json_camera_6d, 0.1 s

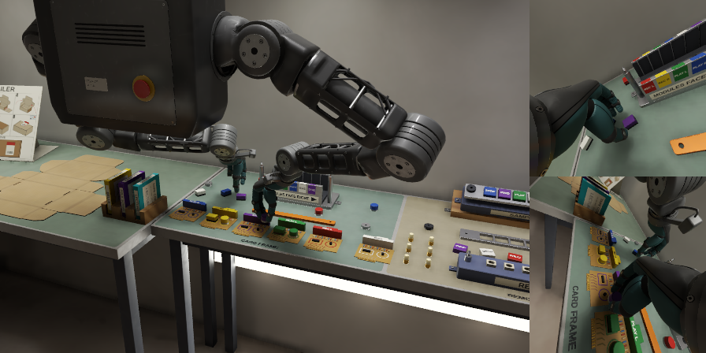R 1 106 1312, 0 92 38, -58 -31 75, 17, tips 16 30 124, 24 61 125, 6 61 125, -10 43 56. L -83 25 1497, 1 88 47, -14 46 -88, 33, tips 15 -23 125, 24 -71 125, 6 -71 125, -10 -40 66. Base. Camera 650, 0 -93 -38
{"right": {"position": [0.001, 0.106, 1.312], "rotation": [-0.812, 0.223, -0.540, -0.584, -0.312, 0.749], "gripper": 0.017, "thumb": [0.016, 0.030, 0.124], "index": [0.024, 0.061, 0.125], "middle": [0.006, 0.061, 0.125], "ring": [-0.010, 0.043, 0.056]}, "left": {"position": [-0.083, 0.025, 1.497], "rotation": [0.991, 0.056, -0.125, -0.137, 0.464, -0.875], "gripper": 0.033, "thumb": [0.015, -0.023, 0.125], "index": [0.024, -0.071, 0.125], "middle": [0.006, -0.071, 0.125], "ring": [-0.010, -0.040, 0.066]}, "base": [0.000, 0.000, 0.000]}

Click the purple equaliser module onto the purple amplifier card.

{"right": {"position": [-0.018, 0.121, 1.317], "rotation": [-0.766, 0.239, -0.596, -0.642, -0.289, 0.710], "gripper": 0.002, "thumb": [0.016, 0.042, 0.121], "index": [0.023, 0.054, 0.123], "middle": [0.006, 0.055, 0.122], "ring": [-0.010, 0.043, 0.056]}, "left": {"position": [-0.076, 0.029, 1.514], "rotation": [0.996, 0.039, -0.086, -0.094, 0.467, -0.879], "gripper": 0.033, "thumb": [0.015, -0.023, 0.125], "index": [0.024, -0.071, 0.125], "middle": [0.006, -0.071, 0.125], "ring": [-0.010, -0.041, 0.065]}, "base": [0.000, 0.000, 0.000]}
